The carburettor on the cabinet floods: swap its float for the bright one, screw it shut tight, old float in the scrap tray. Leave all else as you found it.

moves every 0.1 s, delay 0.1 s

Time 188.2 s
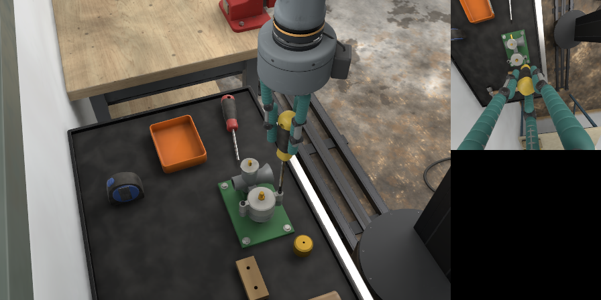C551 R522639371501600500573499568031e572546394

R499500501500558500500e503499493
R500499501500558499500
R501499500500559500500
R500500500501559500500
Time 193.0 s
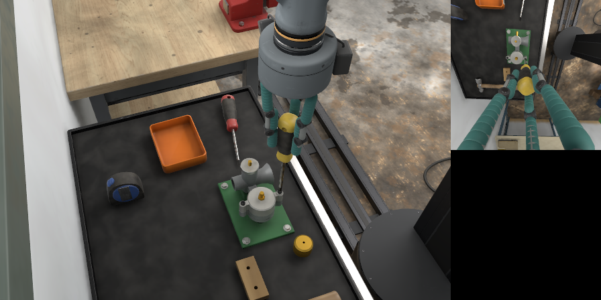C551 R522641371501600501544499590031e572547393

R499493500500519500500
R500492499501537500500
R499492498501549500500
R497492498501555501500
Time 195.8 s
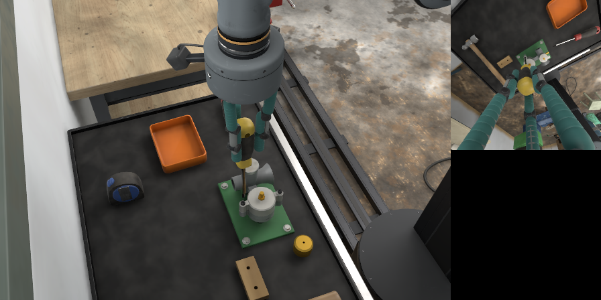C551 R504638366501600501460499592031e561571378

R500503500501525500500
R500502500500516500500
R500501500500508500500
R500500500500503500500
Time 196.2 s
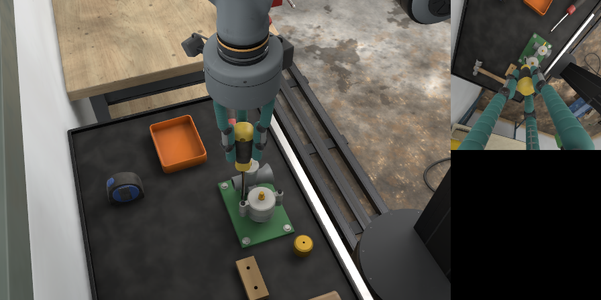C551 R504639366501600501500499600031e560575377

R500500500
hold
R501500500500501500500
R500501500500507500500
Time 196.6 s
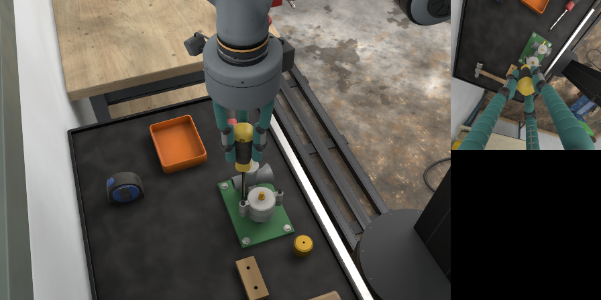C551 R504640366501600501501499600031e560575377

R500503500500511500500
R500504500500508500500
R500503500
R500503500
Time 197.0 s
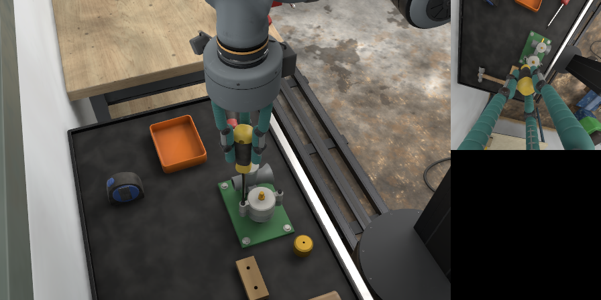C551 R504641366501600501513499599031e560576377

R500504500
R500503500
hold
hold
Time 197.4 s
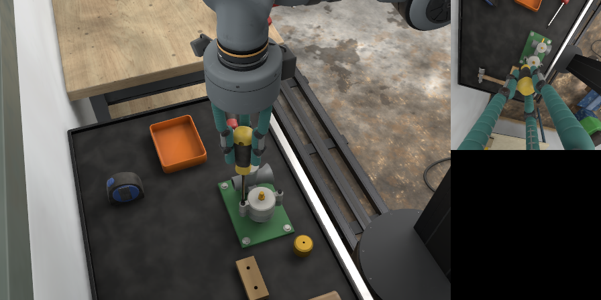C551 R504642366501600501513499599031e560577377

R500503500501476500500
R500503500501451500500
R500503500500442500500
R500503500500442499500
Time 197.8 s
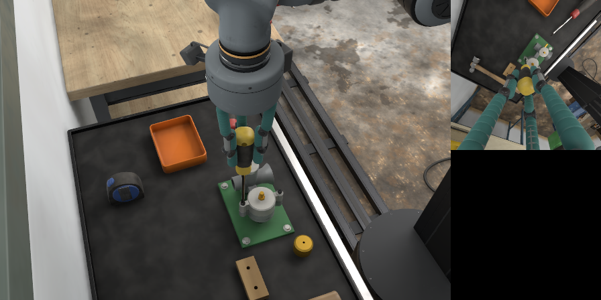C551 R504642366500600502477498597031e561574377

R500502500500442500500
R500502501500442500500
R500502501500442500500
R500502501501442500500e503493501
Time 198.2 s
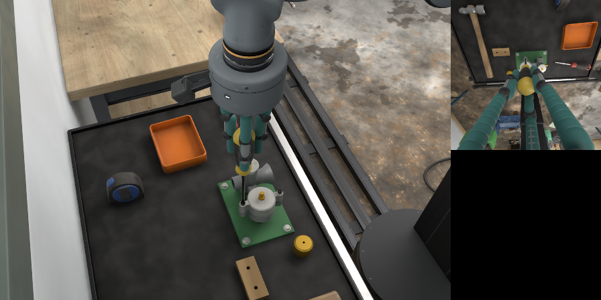C551 R505642366498600501410498544031e563568378

R499502501501442500500
R499502501500442500500
R499502501500443500500
R499502501500443500500
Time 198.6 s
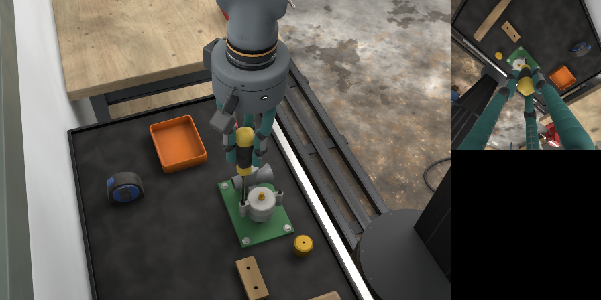C551 R505642366497600500414497449031e564564380

R498502501500443500500
R498502501500442500500
R498502500500441500500
R498502500500442500500
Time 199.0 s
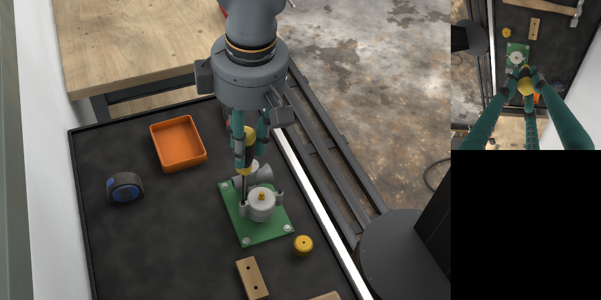C551 R505642367498600498473498404031e563562382

R498502500500443500500
R498502500500442500500
R498502499500441500500
R498502499500442500500
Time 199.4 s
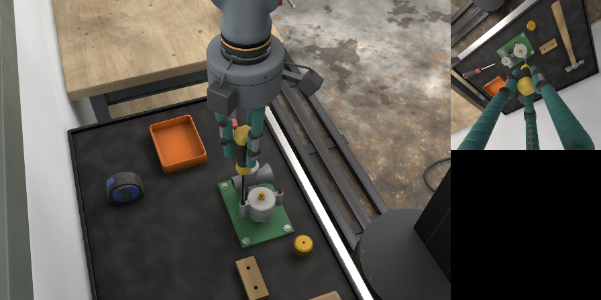C551 R504642367499600497558498418031e560561385

R499502499500442500500
R499502499500442500500
R499502499500442500500
R500502499500442500500
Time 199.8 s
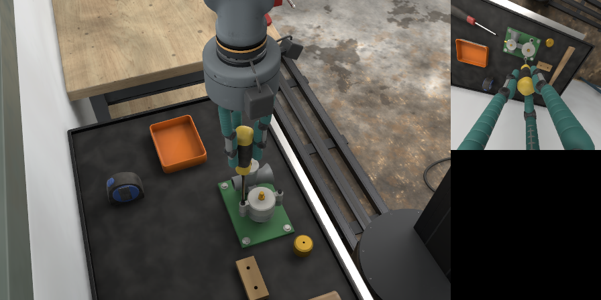C551 R504642366501600499600499504031e558564387

R500502499500443500500
R500502499500446500500
R500502499500466500500
R500502500500488500500
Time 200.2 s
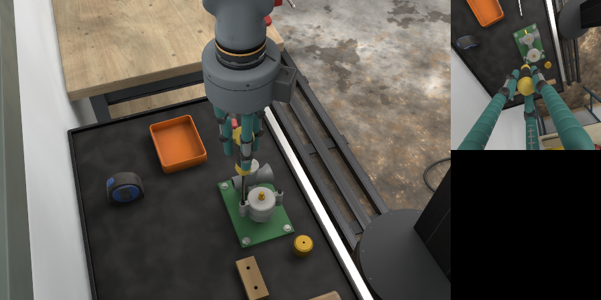C551 R504642366502600500571499570031e557565387

hold
R499502500
hold
hold
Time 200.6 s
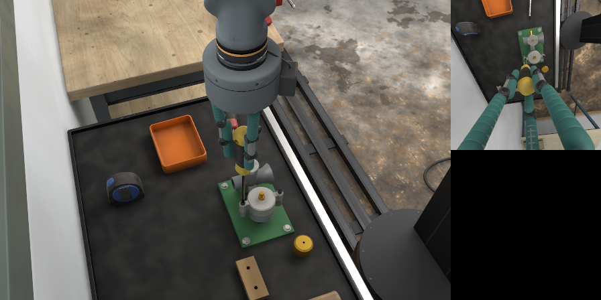C551 R504642366501600500563499578031e557565387

R499498500
R499495500500505500500
R499494501500525500500
R500497501500547500500
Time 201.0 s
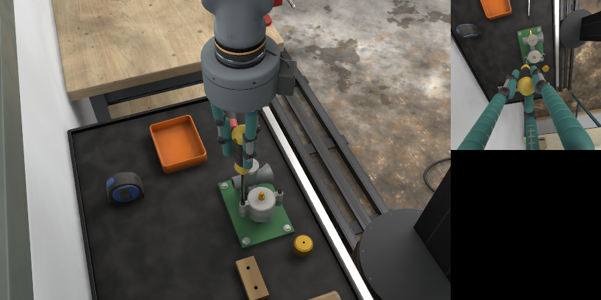C551 R503641366502600500569499572031e557565387

R501499501500557500500
R501500501500558500500
R500500501500558500500
R501499501500558500500e506495495
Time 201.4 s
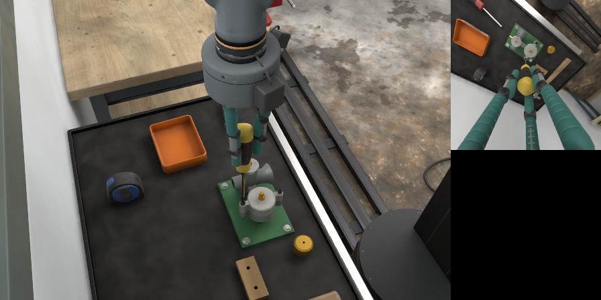C551 R504640366501600498599498486031e558563387

R501499501500559500500
R502500500500558500500
R501500500500558500500
R501500500500558500500
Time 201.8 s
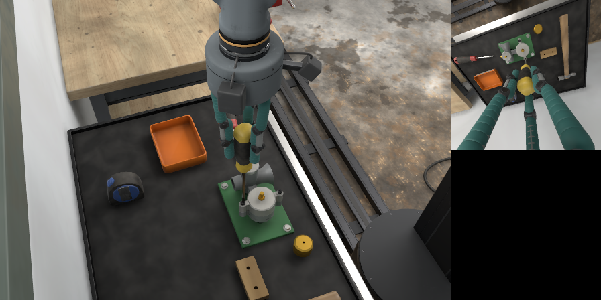C551 R504640367500600497552498414031e561561385

R501499500500559500500
R501499499501558500500
R501500499501559500500
R501500499500558500500e506506491
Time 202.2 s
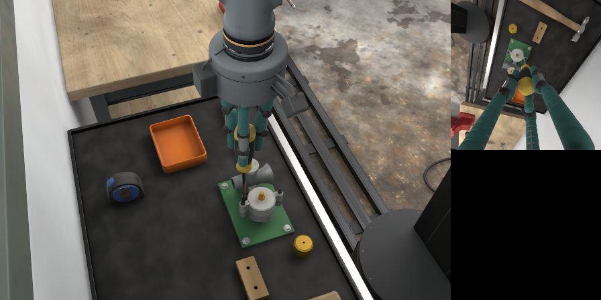C551 R505640366498600498476498403031e563561383

R500500500500558501500
R501500499501558500500
R501499498501558500500
R499500499500558500500
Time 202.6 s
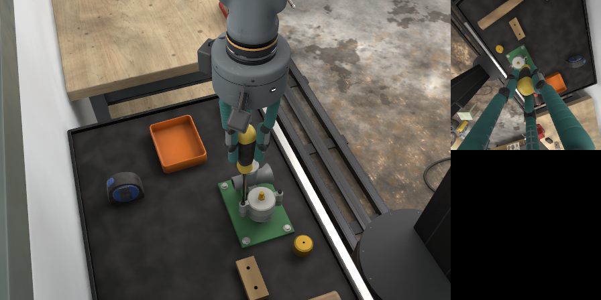C551 R505640366498600500410498457031e564564380

R499500499500559500500
R499500499500558500500
R499500499500558500500
R499501500500554500500
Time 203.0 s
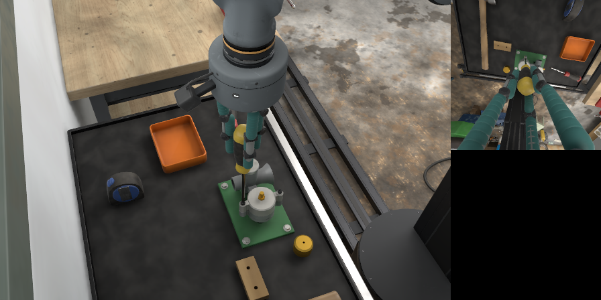C551 R504640366499600502415498553031e563569377

R499504500501534500500
R500507500501507500500
R501505500500477500500
R501502501500454500500e505493501
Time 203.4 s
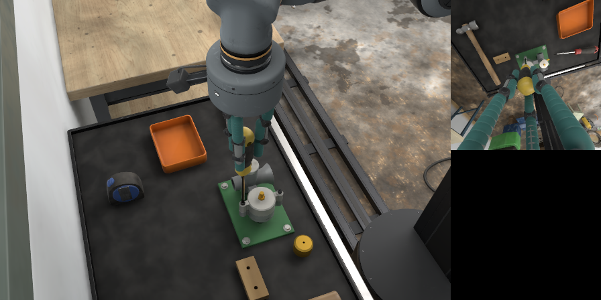C551 R504642365499600503429498571031e562572377

R501502501500443500500
R501502500500441500500
R500502501500442499500
R500502501501441499500
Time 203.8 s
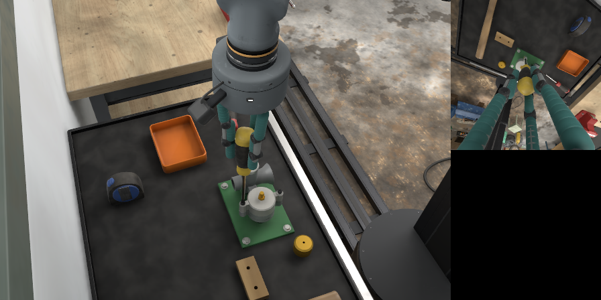C551 R505642366497600501401497483031e564566378

R500502501500442499500
R500502502500442500500
R499502502500441500500
R498502501501441499500
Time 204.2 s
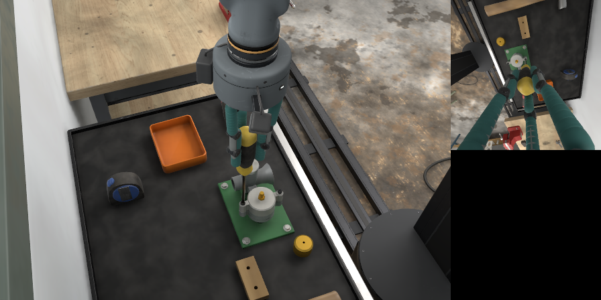C551 R505642366497600499451497413031e564562381

R498502501501441499500
R498502501500442500500
R499502501500442500500
R498502500500441500500
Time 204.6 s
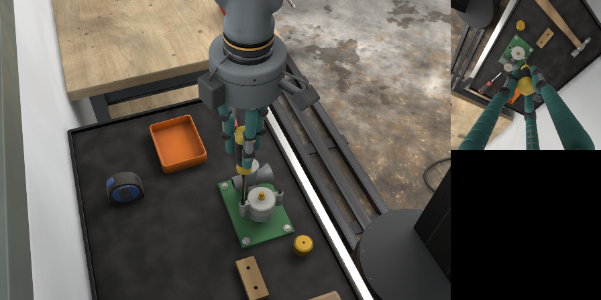C551 R504642367498600497526498403031e562561384

R498502500501441500500
R498502500500442500500
R498502500500442500500
R498502499500442500500
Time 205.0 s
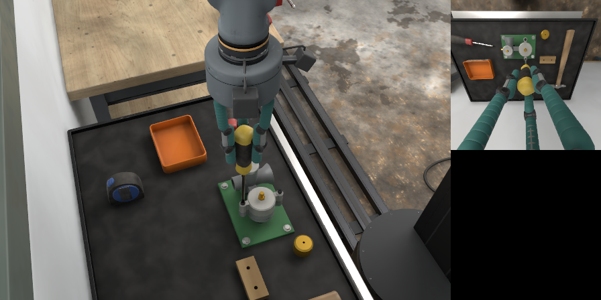C551 R504642367501600498595498469031e559562387

R498502499500441500500
R499502499500442500500
R499502499500442500500
R499502498500445500500
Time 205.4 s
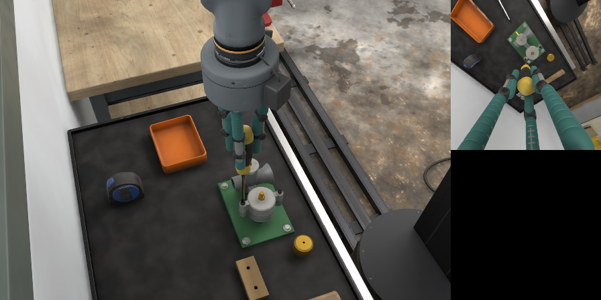C551 R504642366502600500584498555031e557565387

R499502499500466500500
hold
hold
R499502500500500500500
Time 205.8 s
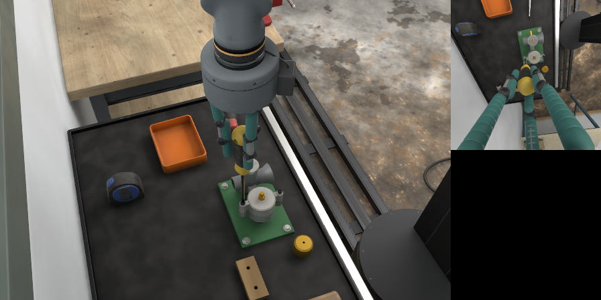C551 R504642366502600500563498577031e557566387

hold
hold
R500498500
R500495500500505500500
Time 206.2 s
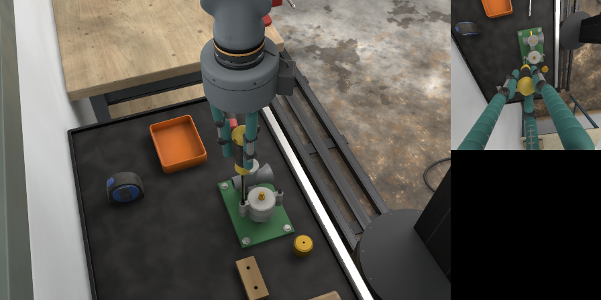C551 R504641366502600500563498578031e557566387

R500494500500525500500
R500497501500547501500
R501499501500557500500e505494496
R501499500500558500500
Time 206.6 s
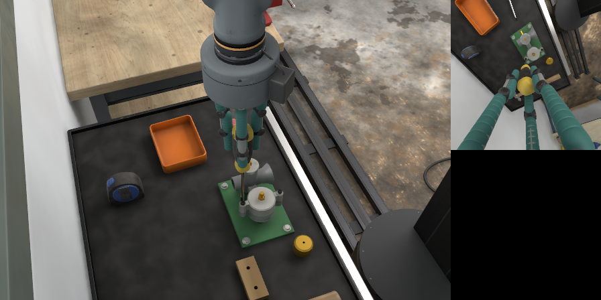C551 R504640366502600499592499539031e557564387

R501500500500558500500
R501500501500558500500
R501499502500558500500
R501500501500558500500
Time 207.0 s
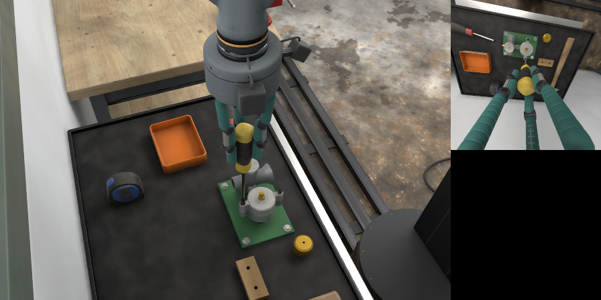C551 R504640366501600497589498454031e560562386

R501500500500559500500
R501500499500559500500
R501499499501558500500
R501499499501559500500
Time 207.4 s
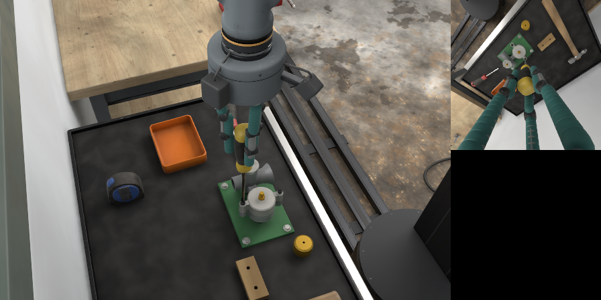C551 R504640366499600498509498400031e562561383

R501500499500559500500
R501500500500559500500
R500500500500558501500e504508491
R500500499500558501500
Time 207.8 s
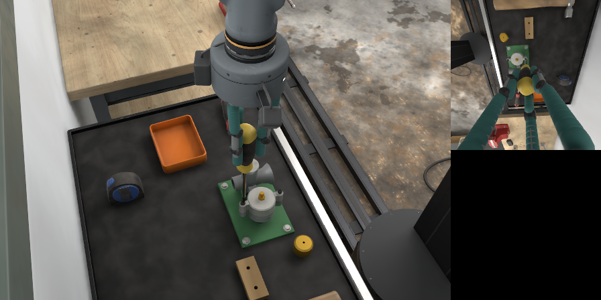C551 R505640366497600499429498430031e564563380

R501500498500559500500
R500499499501559500500
R498500500501558500500
R499500499500558500500
